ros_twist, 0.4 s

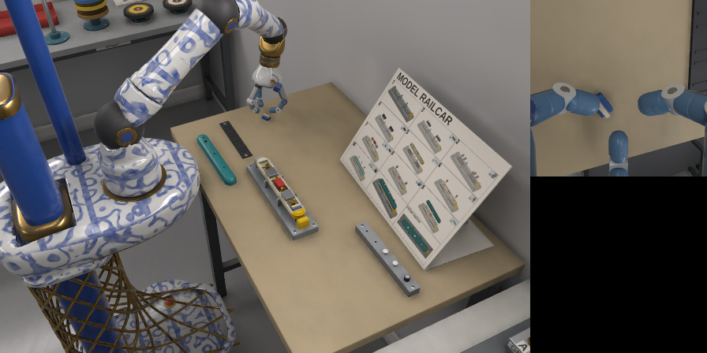R 501 194 42, -22 -9 -97, -78 61 12, 36, tips 0 -27 133, 23 13 133, -22 13 132. Base. Camera -10 -1011 950, 29 68 -67, 91 -42 -3

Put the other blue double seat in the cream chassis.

twist: {linear: {x: 0.003, y: 0.006, z: -0.027}, angular: {x: 0.02, y: -0.01, z: 0.04}}
gripper: {position: 0.037}
thumb: {thumb_x: 0.000, thumb_y: 0.000, thumb_z: 0.000}
index: {index_x: 0.000, index_y: 0.000, index_z: 0.000}
middle: {middle_x: 0.000, middle_y: 0.000, middle_z: 0.000}
cmd_vel: {linear: {x: 0.000, y: 0.000}, angular: {z: 0.000}}
